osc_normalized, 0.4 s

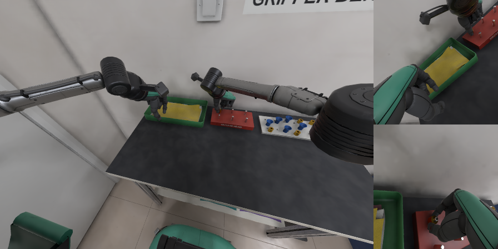R 666 -3 41, -1 -1 -100, 81 -58 0, 4, tips 15 34 124, 15 60 125, 7 45 62, -10 43 56, -22 42 51. L 493 217 129, 0 0 -100, -99 12 0, 12, tips 15 -27 124, 15 -66 126, 6 -43 74, -10 -40 66, -21 -39 60. Base. Head 14 35. Camera 173 22 446, 65 20 -73, 24 -97 -5

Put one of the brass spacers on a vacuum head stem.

[0.000, 0.000, 0.000, 0.000, 0.000, 0.000, 0.82, -0.003, -0.124, 0.035, -0.017, 0.131, 0.041, 0.000, 0.000, 0.000, 0.000, 0.000, 0.000, 0.000, 0.000, 0.000, 0.000, 0.000, 0.000, 0.000, 0.000, 0.000, 0.74, 0.000, 0.000, 0.000, 0.000, 0.000, 0.000, 0.000, 0.000, 0.000, 0.000, 0.000, 0.000, 0.000, 0.000, 0.000, 0.000, 0.000, 0.000, 0.000, 0.000]
